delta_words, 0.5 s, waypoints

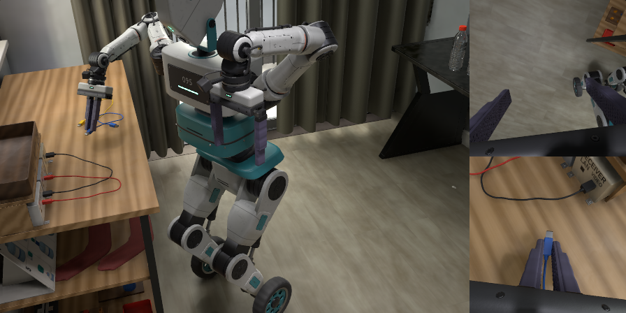R -591 905 1722, -18 88 -45, -93 0 38, 14. L -16 630 1057, 0 100 0, -71 0 71, 128. Base. Camera 991, -2 52 85, 100 4 0

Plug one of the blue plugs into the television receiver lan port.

R left 30 near 90 cw 31 tipleft 1 close 14 L near 1
